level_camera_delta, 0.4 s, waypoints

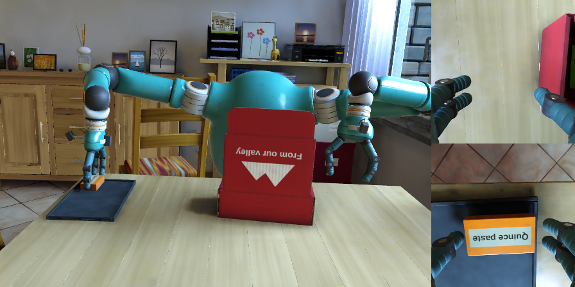R -346 392 1133, -9 100 2, 0 -2 100, 93, tips 0 -56 146, 12 54 147, -12 55 147. L 357 315 1013, -13 96 -24, -99 -10 13, 74, tips 0 46 145, 12 -45 146, -12 -45 146. Base. Camera 422, 1 24 97, 100 -3 0

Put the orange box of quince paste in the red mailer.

R500502500500500500487t500504500i500492500m500491500 L500500499t500500500i500500500m500500500 B500500500
